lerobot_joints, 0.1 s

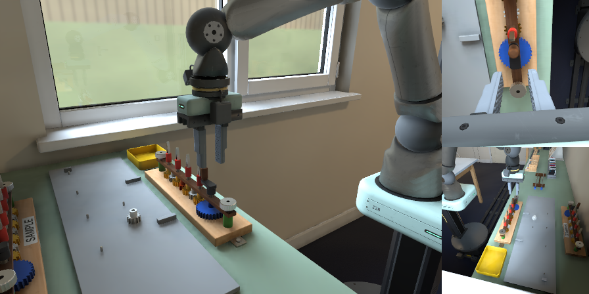R joints 1 29 -17 84 9 69 71, 585 -123 933, 0 1 -100, -100 0 0, 30. Torso joints 386. Camera 863 333 1143, -52 -79 -33, -84 55 0
{"j1.pos": 1.1, "j2.pos": 28.6, "j3.pos": -16.8, "j4.pos": 83.8, "j5.pos": 8.8, "j6.pos": 68.9, "j7.pos": 70.6, "grip.pos": 27, "t1.pos": 385.5}

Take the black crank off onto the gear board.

{"j1.pos": 1.2, "j2.pos": 29.2, "j3.pos": -16.6, "j4.pos": 84.9, "j5.pos": 9.0, "j6.pos": 67.2, "j7.pos": 70.3, "grip.pos": 27, "t1.pos": 385.5}
